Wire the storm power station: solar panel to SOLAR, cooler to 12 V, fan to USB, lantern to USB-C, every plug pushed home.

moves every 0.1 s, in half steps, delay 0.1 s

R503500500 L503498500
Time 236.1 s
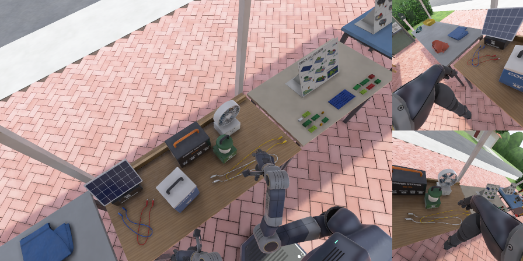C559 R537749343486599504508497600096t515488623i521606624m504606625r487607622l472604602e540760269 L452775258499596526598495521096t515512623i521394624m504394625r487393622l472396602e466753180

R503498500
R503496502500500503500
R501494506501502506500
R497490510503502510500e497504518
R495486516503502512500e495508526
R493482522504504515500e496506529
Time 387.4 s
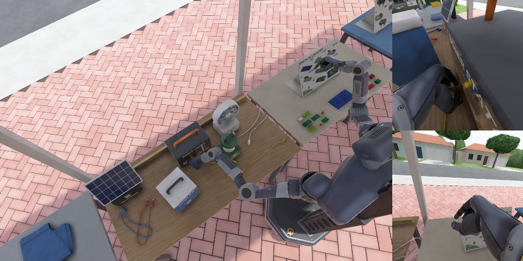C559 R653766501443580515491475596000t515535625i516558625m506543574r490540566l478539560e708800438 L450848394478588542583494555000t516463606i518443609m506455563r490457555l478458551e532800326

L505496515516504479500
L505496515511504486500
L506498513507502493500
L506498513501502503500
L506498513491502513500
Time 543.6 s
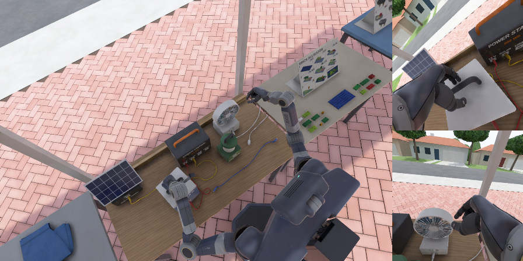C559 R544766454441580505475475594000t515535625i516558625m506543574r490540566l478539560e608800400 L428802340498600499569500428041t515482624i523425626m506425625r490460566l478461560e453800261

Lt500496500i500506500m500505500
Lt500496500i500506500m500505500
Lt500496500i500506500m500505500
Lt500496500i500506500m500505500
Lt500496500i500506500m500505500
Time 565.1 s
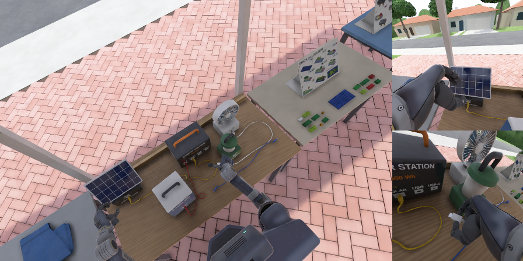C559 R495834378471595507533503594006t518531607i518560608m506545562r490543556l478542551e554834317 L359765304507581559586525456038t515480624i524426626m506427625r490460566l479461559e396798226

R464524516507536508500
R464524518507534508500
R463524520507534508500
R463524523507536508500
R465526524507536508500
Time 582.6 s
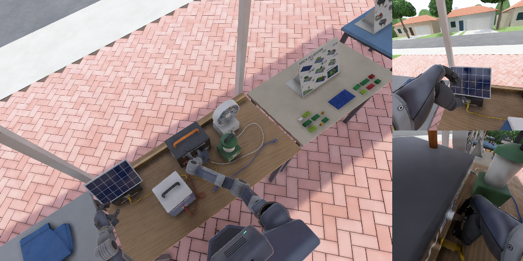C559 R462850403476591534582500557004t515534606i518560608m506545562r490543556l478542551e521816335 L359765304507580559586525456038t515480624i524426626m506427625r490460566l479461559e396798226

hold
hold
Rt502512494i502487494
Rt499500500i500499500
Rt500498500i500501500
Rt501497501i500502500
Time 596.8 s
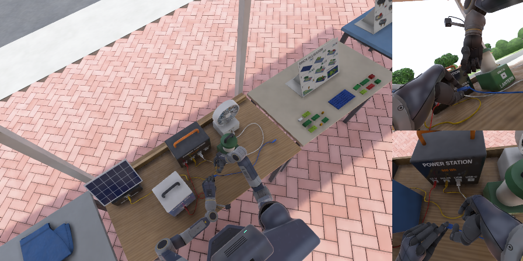C559 R488827369457573447469543585016t517525607i517569608m506543575r490540566l479539559e554829326 L482834359510553584512584446000t516465624i516446626m506455563r490458556l478459551e417815257

L492490507516512509500
L494494505511506505500
L496496502508504503500
hold
hold
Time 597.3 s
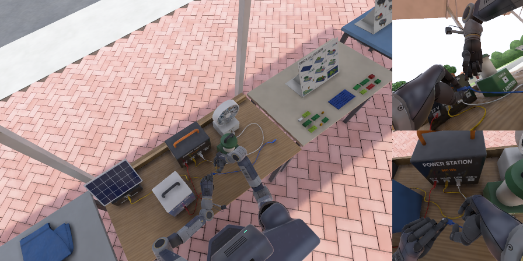C559 R488827369457573447469543585016t517525607i517569608m506543575r490540566l479539559e554829326 L480832361514544589502590456000t516465624i516446626m506455563r490458556l478459551e414812258

L501498498
hold
hold
hold
R496510492496502505500
R492522484494504508500
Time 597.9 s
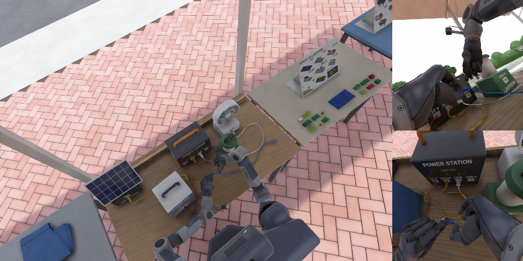C559 R487827369456573447469543585016t517525607i517569608m506543575r490540566l479539559e554829326 L480832361514544589502590455000t516465624i516446626m506455563r490458556l478459551e414812258

R488528479493504510500
R485526479493504510500
R485524479495502506500
R487520481
R487516483499500502500
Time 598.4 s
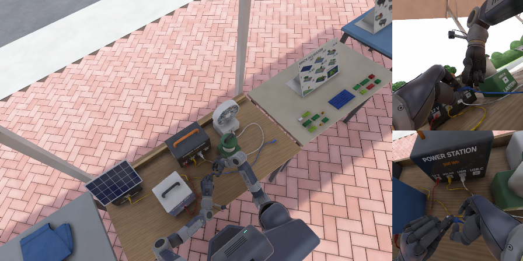C559 R484834364450566444468546583016t517525607i517569608m506543575r490540566l479539559e553834318 L480832361514544589502590455000t516465624i516446626m506455563r490458556l478459551e414812258

R489512487
R494506491
hold
R500500497 Lt503489497i501510497
hold
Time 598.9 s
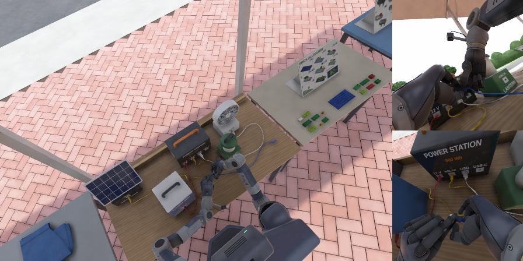C559 R482836362449565444468546583016t517525607i517569608m506543575r490540566l479539559e552835315 L480832361514544589502589455000t515465624i516446626m506455563r490458556l478459551e414812258

Rm500501500
Rt501504500i501496500
Rt501505500i501495500
Ri501495500
Ri500495500m500499500
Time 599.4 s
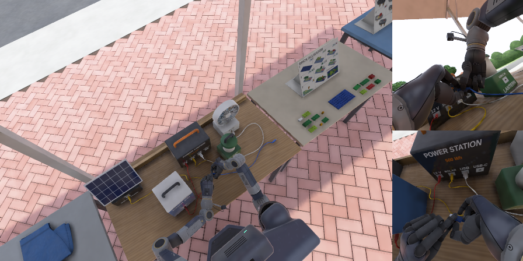C559 R482836362449565444468546583010t518529607i518565608m506544574r490540566l479539559e552835315 L480832361514544589502589455000t515465625i516446626m506455563r490458556l478459551e414812258

Rt500501500i500495500
Rt500502500i500495500
Rt500503500i501495500
Rt500504500i501495500
Rt500499499i500499499
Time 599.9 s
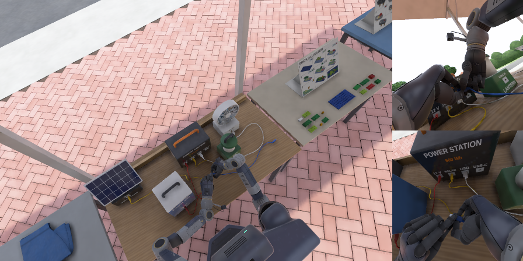C559 R482836362449565444468546583004t518532607i518559609m507543574r490540566l479539559e552835315 L480832361514544589502590455000t515465625i516446626m506455563r490458556l478459551e414812258

Rt501504497i501494496m500500499r500500499l500500499
Rt501510494i502489493m500500497r500500497l500500497
Rt502514493i503486492m500500497l501500497
Ri503487492m500500497r500500497
Rt501514493i503486492m500500497r500500497l501501497
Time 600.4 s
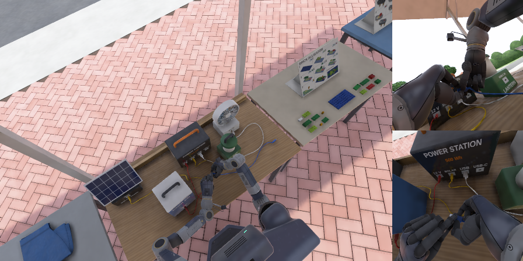C559 R482836362449565444468546583001t518534605i519557607m507543571r490540563l479539557e552835315 L480832361514544589502590455000t516464624i516445626m506455563r490458556l478459551e414812258

Rm500500497
Rm500500497r500500497
Rm500500497r500501497l500500498
Lt502492498i501508498
Rm500500497r500501497l500501498 Lt501497499i501503499
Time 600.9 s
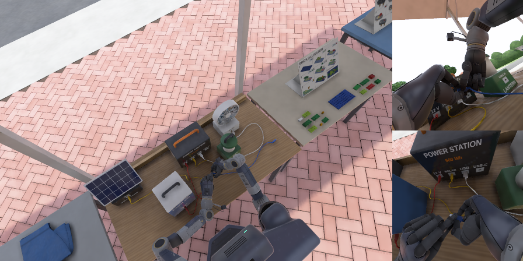C559 R482836362449565444468546583001t518534606i518557608m507543566r490541559l479540553e552835315 L480832361514544589502590455000t516464624i516445626m506455563r490458556l478459551e414812258

Lt500501500i500499500
Lt500502500i500497500
Rm500501499r499501499l500501499 Lt500503500i499496500
Lt500503500i499494500
Lt500512500i498482499m500501505r500501502l500501502
R501498498 Lt500509500i498477498m500502507r500502506l501502506
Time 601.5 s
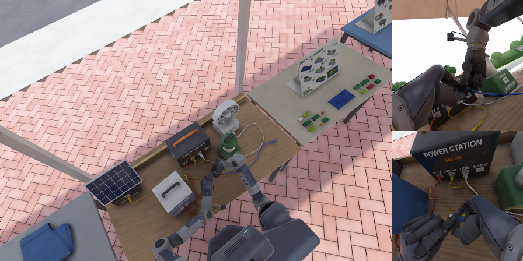C559 R482837362449565444468546583001t518534606i518557608m507544563r490542556l478541551e552835315 L480832361514544589502590456003t516469625i516445626m506455563r490458556l478459551e414812258

Lt500504500i499484498m500501508r500500505l501502505
Li500498499r500500503l500500502
Li501506500m500499504r500500502l500500502
Lm500500502r500500502l501501502
Li500503500m500500502l501501503
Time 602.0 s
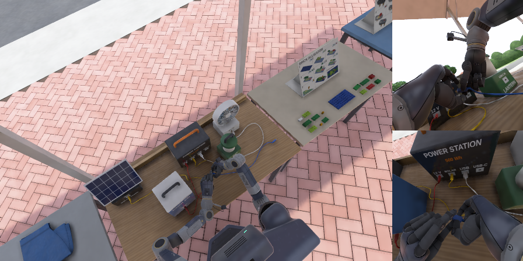C559 R482836362449565444468546583002t518534606i518557608m507544563r490542556l478542551e552835315 L480832361514544589502590455018t516475625i515429625m506457572r490459562l478460556e414812258

Lr500500502
L499496494
L497488478
L494480458r500501501
L491472444e472488467
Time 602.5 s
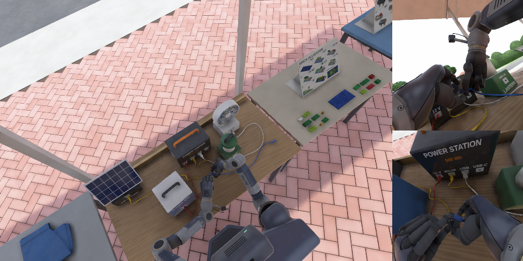C559 R482836362449565444468546583002t518534606i518557608m507544563r490542556l478542551e552835315 L480830358514544589502589455016t516475625i515431625m506457574r490459565l479461559e413812256

L491470441
L494476451
L494482464
L497488480
L500496493
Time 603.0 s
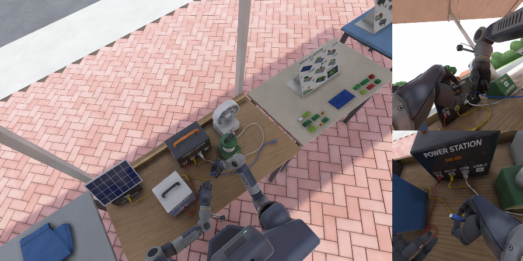C559 R482836362449565444468546583002t518534606i518557608m507544563r490542556l478542551e552835315 L477824346514544589502590455016t516475625i515431625m506457574r490460566l479461559e407809248

hold
hold
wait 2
R498496503504506498500 L488480493497494498500
R491492509508512496500 L471460492492488494500
R485488514510518493500 L457440488490482490500
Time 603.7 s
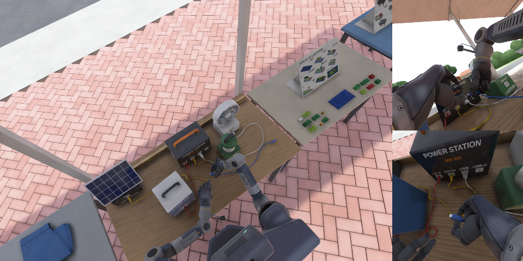C559 R482836363449566445470546584002t518534606i518557608m507544563r490542556l478542551e552835315 L477823345513545589504589455016t516475625i515431625m506457574r490460566l479461559e406809246

R480486520513522489500e497492520 L449428485487478488500e483484483
R478484526515526489500 L443420483483476485500e481476491
R477482528517530490500 L439418482483474485500e482474497
R477484525515530489500 L435420480483474485500e481470499
R479490525515532489500 L429426478485476484500e481466496
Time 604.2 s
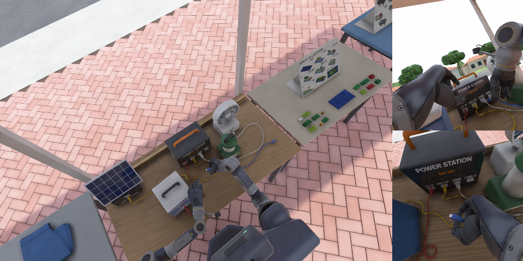C559 R476833370445576466493536593002t518534606i518557608m507544563r490542556l478542551e550833319 L462804342501555583524581446016t516475625i515431625m506457574r490460566l479461559e401804242

R483496523515532489500 L422438478486476485500e478464486
R487500521513532489500 L416446476486478485500e474462474
R491506519511532488500 L413454473486480485500e475462459
R494512518510534490500 L410460471489482485500e477464446
R495514516511534491500 L408464473489482485500e478462442
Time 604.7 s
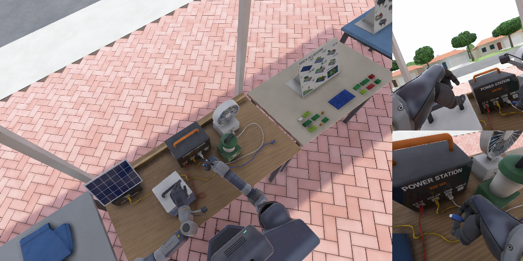C559 R472833377448585492525524594002t518534606i518557608m507544563r490542556l478542551e546831323 L439788335493567574547568443016t516475625i515431625m506457574r490460566l479461559e395794236

R498518516510534493500 L408464473489484485500e484462444
R501520518509534491500 L407464472491484486500e490464443
R505522521509534491500 L406466469491484486500e494468444
R509524524508534493500 L408470467491486486500e498472442
R514526525508534493500 L408472463492488484500e502478440
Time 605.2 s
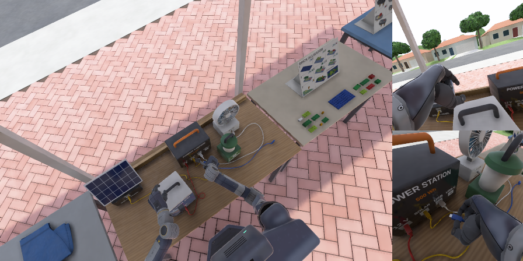C559 R472838384456589516555513582002t518534606i518557608m507544563r490542556l478542551e541830324 L413778328493575566564554446016t516475625i515431625m506457574r490460566l479461559e391784220

R519528529506534492500 L408474460495490484500e508484441
R524528532506534492500t502513494i503485491m500501499r500501499 L409474458496490485500e509488447
R525524531506530492500 L410476457496492485500e510490453
R523522527505524494500 L409478455496492485500e510490455
R519516519504518495500 L409476455499492484500e510488470
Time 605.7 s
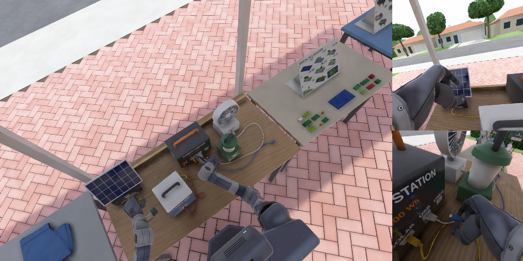C559 R477846393471590533579503562002t518534606i519557608m507545563r490543556l478542551e536828327 L388772317498579561576540450016t516475625i515431625m506457574r490460566l479461559e393780204

R512508511501512498500 L410478457499492484500e507490478
R506502505 L418480460498492486500e502488487
L427480464497494488500e499484494
R503500500 L447484474497496490500
L466490482499496494500
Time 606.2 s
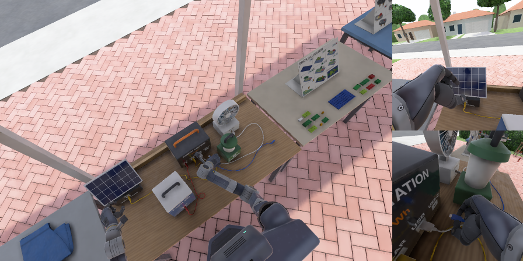C559 R480849396476590536584501554002t518534606i519557608m507545562r490543556l478542551e535827328 L364766306506580559584528454016t516475625i515431625m506457574r490460566l479461559e394776198

L486496492
hold
L503498500
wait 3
L507498500
R504500501
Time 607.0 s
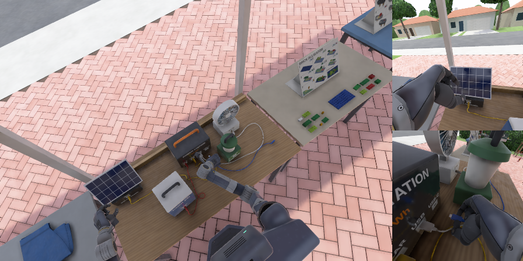C559 R480849396476590536584501554002t518534606i519557608m507545562r490543556l478542551e535827327 L359765304507580559586525456016t516475625i515431625m506457574r490460566l479461559e394776198

hold
L504498501
R503498500
hold
R502498507498502499500
R499500524497502498500
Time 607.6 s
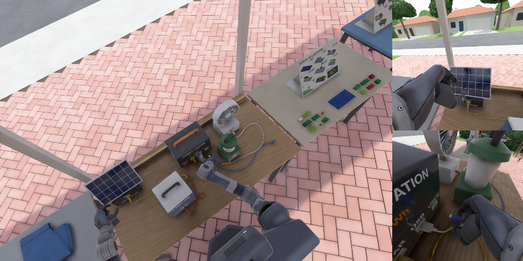C559 R480849396476590536584501554002t518534606i519557608m507545562r490543556l478542551e535827327 L359765304507580559586525456016t516475625i515431625m506457574r490460566l479461559e394776198

R496502536495504496500
R494502542495504496500 L503498500
R493502540497504498500
R492500531497502500500
R493498520
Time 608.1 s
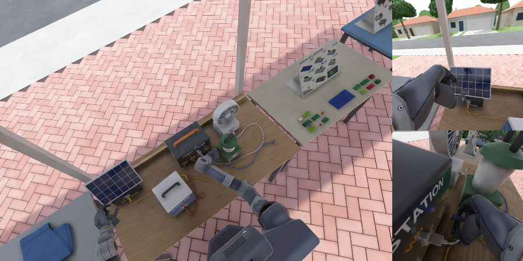C559 R479850405480592534586500551002t518534606i519557608m507545562r490543556l478542551e530822333 L359765304507580559586525456016t516475625i515431625m506457574r490460566l479461559e394776198

R497498508500500500500
hold
hold
hold
R501500506502502501500
R497500510503504502500
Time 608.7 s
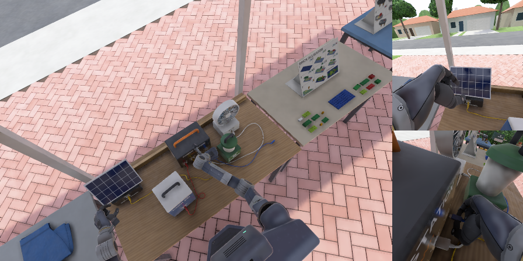C559 R477850408480592533586501551002t518534606i519557608m507545562r490543556l478542551e528820335 L359765304507580559586525456016t516475625i515431625m506457574r490460566l479461559e394776198

R496500509
R497500508
R498498506
R499498504499500502500
hold
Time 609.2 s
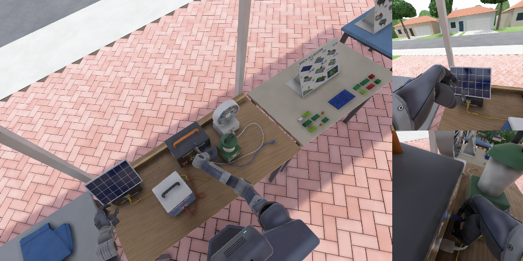C559 R476850409480592534587501549002t517534606i519557608m507545562r490543556l478542551e527818336 L359765304507580559586525456016t516475625i515431625m506457574r490460566l479461559e394776198

hold
R499498504
R498496506
R498498506
R498500506
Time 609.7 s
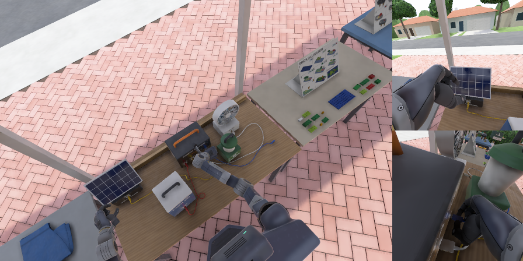C559 R476850410479592534587501549002t517534606i519557608m507545562r490543556l478542551e526818336 L359765304507580559586525456016t516475625i515431625m506457574r490460566l479461559e394776198

hold
R498498506t505513494
hold
R498500506
hold
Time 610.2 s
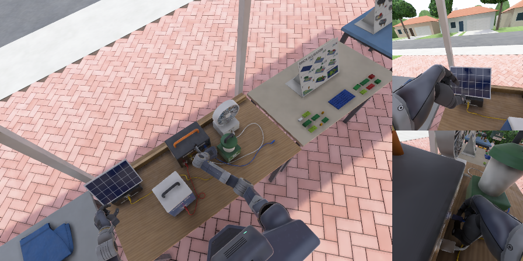C559 R476850410479592534587501549002t517534606i519557608m507545562r490543556l478542551e526818336 L359765304507580559586525456016t516475625i515431625m506457574r490460566l479461559e394776198

R498498506
hold
hold
R497496508t505520489i504481486
R496496509t505522487i504479484
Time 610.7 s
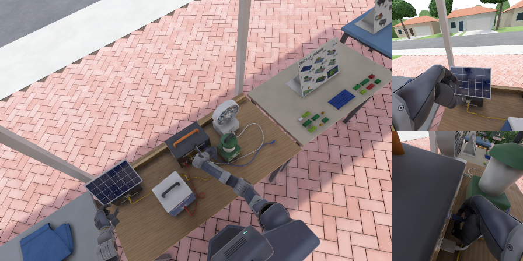C559 R476850410479592534587501549002t517534606i519557608m507545562r490543556l478542551e526818336 L359765304507580559586525456016t516475625i515431625m506457574r490460566l479461559e394776198

R496494509t505523486i505478484
R496494509
R496494509
R496492509
R496494509
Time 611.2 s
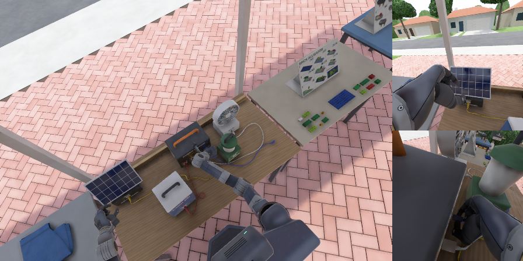C559 R476850410480592534587501549002t516534606i519557607m507545562r490543556l478542551e526817336 L359765304507580559586525456016t516475625i515431625m506457574r490460566l479461559e394776198

R495496511
R495498511
hold
R496500509
R495500511
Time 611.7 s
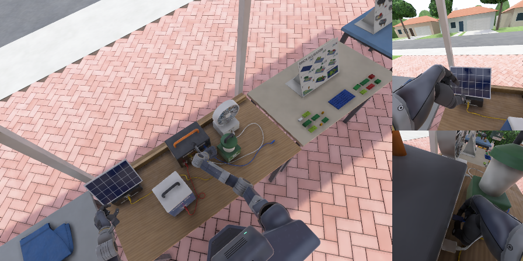C559 R476850410480592534587501549002t516534606i519557607m507545562r490543556l478542551e525817336 L359765303507580559586525456016t516475625i515431625m506457574r490460566l479461559e394776198

hold
hold
R498496506
hold
R498496506t507523486i505479485
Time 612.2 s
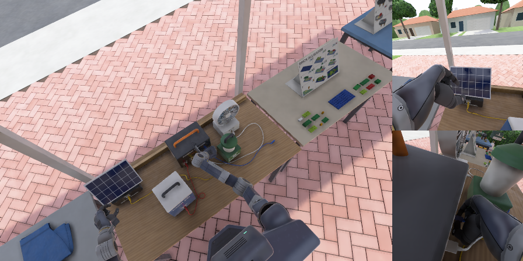C559 R475850411479592534587501549002t516534606i519556607m507545562r490543556l478542551e525817336 L359765304507580559586525456016t516475625i515431625m506457574r490460566l479461559e394776198

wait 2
R495492506
R492490507
hold
R494490508
R496492509
